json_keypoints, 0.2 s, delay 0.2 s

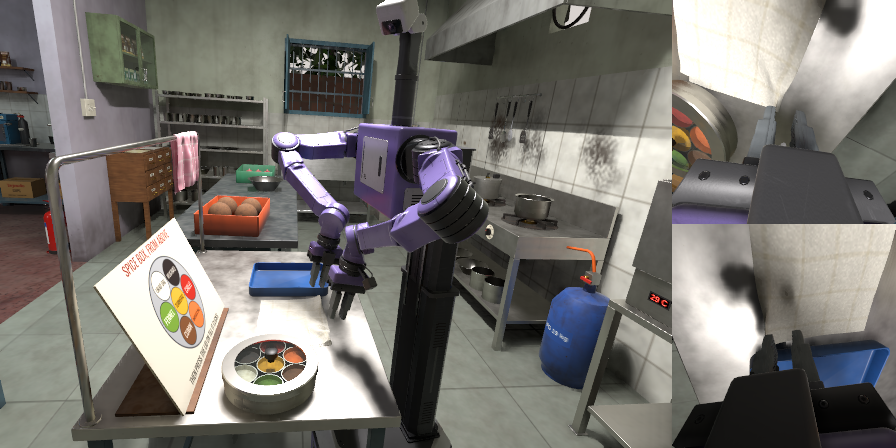R 290 29 79, 20 1 -98, 98 5 20, 20. L 277 214 78, 22 -2 -98, -97 -6 -22, 21. Base. Camera 534 1031 573, -27 -92 -28, -96 26 6
{"right": {"points": [265.1, 27.4, 196.1, 270.0, 27.5, 74.5, 309.3, 29.7, 82.7]}, "left": {"points": [250.7, 216.0, 195.3, 256.6, 213.0, 73.7, 296.8, 215.3, 82.6]}, "base": [0.0, 0.0, 0.000]}

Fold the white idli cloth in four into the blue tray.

{"right": {"points": [323.1, 26.5, 203.6, 318.1, 27.7, 81.7, 359.1, 43.0, 88.2]}, "left": {"points": [251.0, 202.1, 203.4, 250.7, 194.7, 81.6, 291.6, 210.2, 88.6]}, "base": [0.0, 0.0, 0.001]}
